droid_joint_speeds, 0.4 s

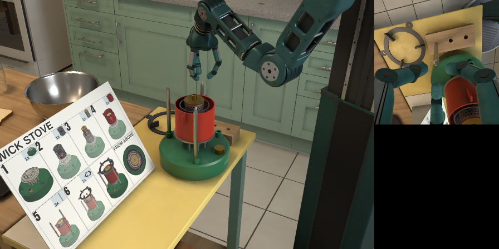R joints 85 19 100 -15 -82 -159, 94 -455 225, 1 0 -100, 32 95 1, 32, tips 0 -24 152, 21 12 153, -21 12 153. Torso joints 837. Base. Camera 903 501 817, -52 -67 -53, -78 62 -1

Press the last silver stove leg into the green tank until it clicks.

[0.03, -0.01, -0.05, 0.02, 0.06, -0.01, 0.78, 0.000, 0.000, 0.000, 0.000, 0.000, 0.000, 0.000, 0.000, 0.000, 0.000, 0.000, 0.000, 0.000]
